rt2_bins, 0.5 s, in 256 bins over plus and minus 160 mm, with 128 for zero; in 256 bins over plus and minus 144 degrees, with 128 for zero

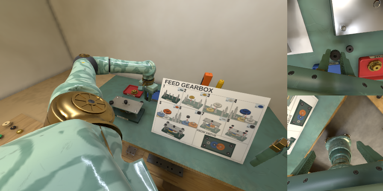R 411 -26 249, 0 0 -100, 0 -100 0, 110. L 397 521 83, 0 1 -100, -33 94 1, 25. Base. Head 62 39. Camera 132 76 524, 37 69 -63, 88 -47 0

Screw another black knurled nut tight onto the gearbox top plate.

0 128 128 128 128 128 128 0 96 118 155 128 128 177 255 128 128 128 128 128
